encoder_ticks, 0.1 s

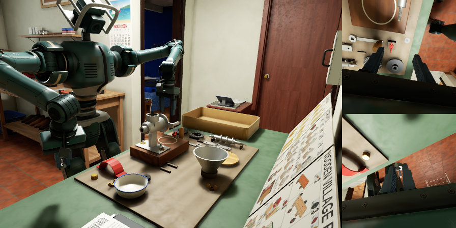R joints 101 61 -122 82 -67 89 34, 403 -397 112, -40 14 -91, -33 -95 0, 15. L joints 109 37 -116 110 -80 72 -28, 420 143 164, 0 1 -100, -99 11 0, 62. Torso joints 468. Base. Camera 1022 -749 450, -53 81 -27, 83 55 3
3200,2746,660,2984,1290,3065,2435,15,3292,2470,732,3305,1139,2873,1728,62,468,0,0,2048

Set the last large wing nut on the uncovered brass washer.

3198,2757,682,3041,1269,3039,2341,9,3293,2471,732,3306,1139,2872,1728,63,468,0,0,2048
